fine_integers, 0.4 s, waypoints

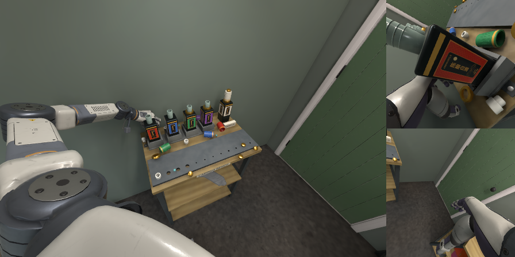R 428 -456 270, 0 0 -100, 100 0 0, 96, tips 15 -12 123, 21 106 124, 4 106 125, -13 107 122, -28 104 102. L 516 596 62, 31 23 -92, -70 71 -6, 56, tips 15 -11 124, 24 -82 125, 6 -82 125, -10 -40 66, -21 -39 60. Base. Head 32 44. Camera 120 44 643, 61 38 -69, 53 -85 0
42763,-45586,27015,22219,22204,-7,9600,1493,-1203,12306,2112,10564,12424,394,10633,12533,-1255,10668,12163,-2814,10436,10223,51613,59588,6168,-10675,25386,1315,5610,1502,-1122,12424,2362,-8229,12527,639,-8235,12520,-989,-3993,6633,-2100,-3868,5968,0,0,0,5586,7680

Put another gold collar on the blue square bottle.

42724,-45598,26959,22221,22211,-3,9600,1492,-1200,12307,2113,10562,12425,393,10631,12533,-1256,10666,12164,-2814,10434,10224,51654,59425,1578,-10665,25366,1341,5581,1495,-1169,12447,2344,-8167,12554,644,-8241,12523,-995,-3997,6651,-2070,-3870,5967,5,2,3,5578,7681
